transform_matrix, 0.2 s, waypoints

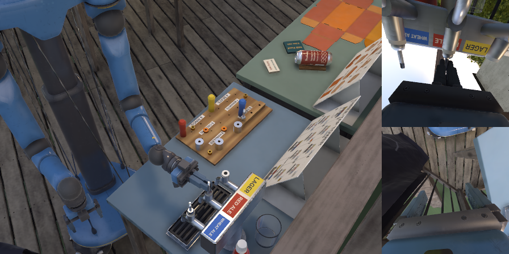R 478 -165 90, 0 0 -100, 0 100 0, 94. L 683 229 251, 95 32 5, -32 95 0, 7. Base. Camera 1244 -154 1341, -56 33 -76, 54 84 -4
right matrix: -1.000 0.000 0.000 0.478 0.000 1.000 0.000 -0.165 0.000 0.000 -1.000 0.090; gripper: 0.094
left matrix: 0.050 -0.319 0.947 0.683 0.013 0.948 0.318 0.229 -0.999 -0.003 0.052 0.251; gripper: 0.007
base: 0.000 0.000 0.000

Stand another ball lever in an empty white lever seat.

left matrix: 0.052 -0.319 0.946 0.683 0.013 0.948 0.319 0.230 -0.999 -0.004 0.054 0.250; gripper: 0.022
